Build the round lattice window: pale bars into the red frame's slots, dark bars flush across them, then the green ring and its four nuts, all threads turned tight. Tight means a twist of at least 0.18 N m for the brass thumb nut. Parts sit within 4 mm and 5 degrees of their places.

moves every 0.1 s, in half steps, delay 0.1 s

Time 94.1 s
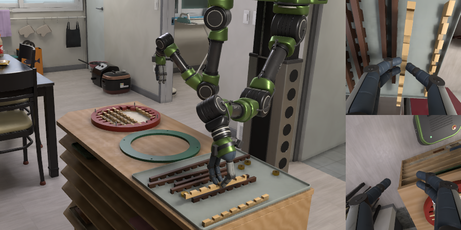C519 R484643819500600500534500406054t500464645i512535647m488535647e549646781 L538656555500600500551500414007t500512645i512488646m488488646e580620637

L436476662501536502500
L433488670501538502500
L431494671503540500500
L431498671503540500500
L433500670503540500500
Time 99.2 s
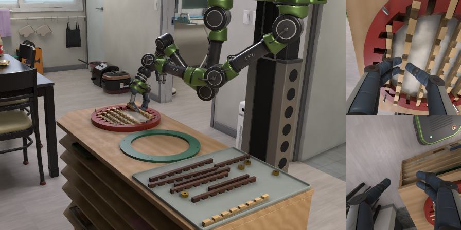C519 R484643820500600500534500406054t500464645i512535647m488535647e549646781 L462663742505600504421506439007t500513645i512489646m488488646e553612718

L504504502
L504506502
L503510500500498500500
L503510500
L503512500
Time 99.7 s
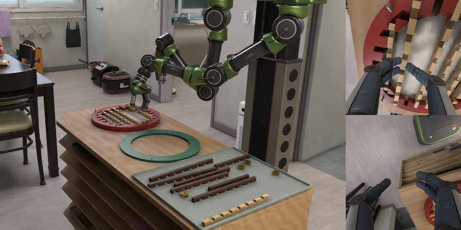C519 R484643820500600500534500406054t500464645i512535647m488535647e549646781 L462664743505600504423507436007t500513645i512489646m488488646e552611718

L503510500
L503510500
L502510499
L503512497
L503512497
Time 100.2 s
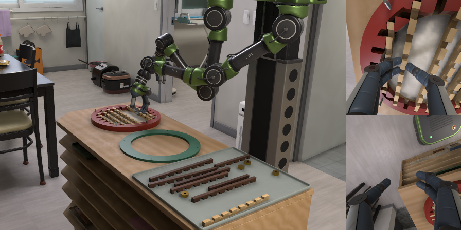C519 R484643820500600500534500406054t500464645i512535647m488535647e549646781 L462667743505600504423507436007t500513645i512489646m488488646e552611718

L503510497
hold
hold
Li500507497m500507497
Lt500492497i500508497m500508497
L502498499t500491496i500509496m500509496
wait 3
L503498500
hold
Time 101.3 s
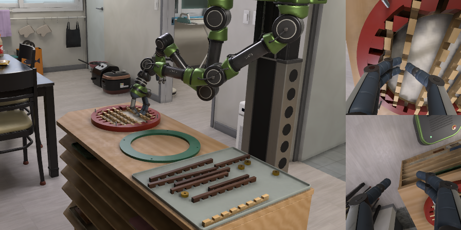C519 R484643820500600500534500406054t500464645i512535647m488535647e549646781 L462668743505600504423507436007t500513645i512489646m488488646e552611718

Lt500493497i500508497m500507497
Lt500497499i500503499m500503499
L503496500t500501500i500499500m500499500
Lt500502500i500498500m500498500
Lt500502500i500497500m500498500
L503480500i500498500
L503458497m500499500
L510438484500496500500t500501500i500498500
L520432465500492500500t500502500m500499500
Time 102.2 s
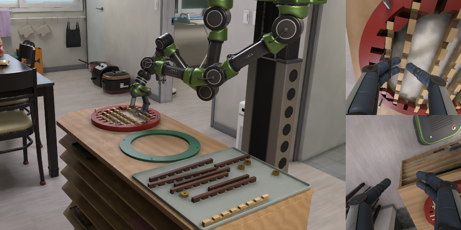C519 R484643820500600500534500406054t500464645i512535647m488535647e549646781 L462665743505600504423507436012t500515645i512486646m488486646e552611718

L540442428498484501500m500499500
L556456392498478501500t500502501m500499501
L572474361498472501500m500499501
L580486346500468500500
L585494336499466498500
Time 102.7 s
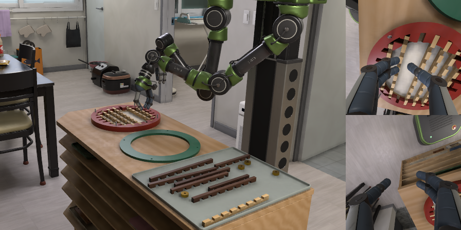C519 R484643820500600500534500406054t500464645i512535647m488535647e549646781 L470655725503600504432506427016t500517646i512484646m488484647e561623708

L587498335499464498500
L586500333497464500500
L586500333497464500500
L586500333497464500500
L584498335497464500500
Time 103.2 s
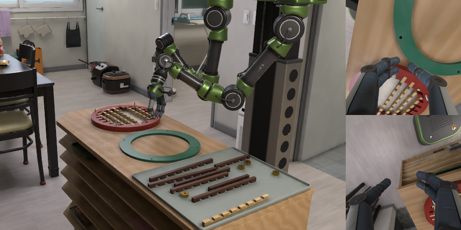C519 R484643820500600500534500406054t500464645i512535647m488535647e549646781 L486655692502600505452505412016t500518646i512484646m488484647e574634694

L584498335497464500500
L584498335497464500500
L585500336497464500500
L585500336497464500500
L585498336497466500500
